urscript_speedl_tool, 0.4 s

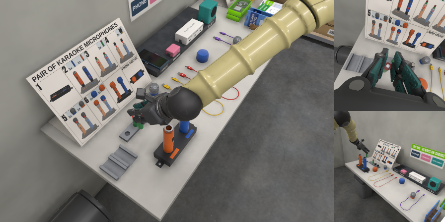R -86 634 491, -58 70 42, 59 0 81, 17. Base. Camera 815, 1 79 62, 100 -1 0

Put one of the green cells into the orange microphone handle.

speedl(in_tool([0.001, 0.015, -0.188, 0.03, -0.01, -0.01]), a=5)
rq_move(255)
set_base([0.000, 0.000, 0.000])
